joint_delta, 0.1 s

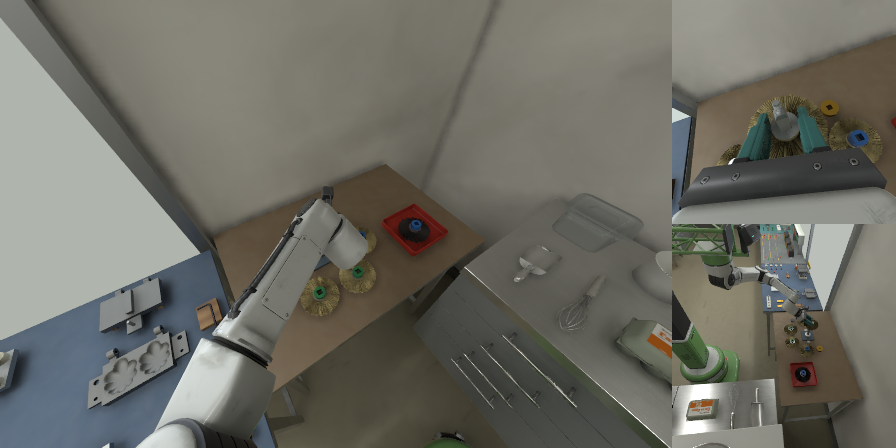R joints -63 67 103 112 -19 -51 120, 889 -10 175, 81 -13 -57, -16 -99 0, 39. Torso joints 582. Base. Head -31 50. Camera 508 155 649, 55 -33 -77, -52 -86 0

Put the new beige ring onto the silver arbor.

R497452529453557538500490 B500500500
